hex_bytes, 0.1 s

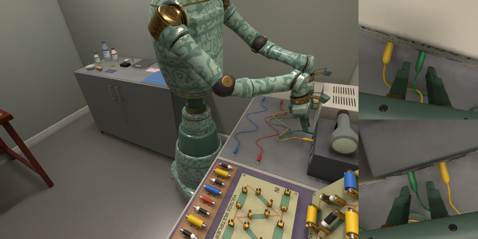R 476 561 683, 29 94 -19, -58 1 -81, 26. L 595 565 871, 31 94 -16, -48 1 -88, 26. Base. Camera 641, -6 56 83, 99 11 0

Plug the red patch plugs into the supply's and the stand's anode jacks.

78C8D77A479380691BC307807A07968697F96DEC30800800800
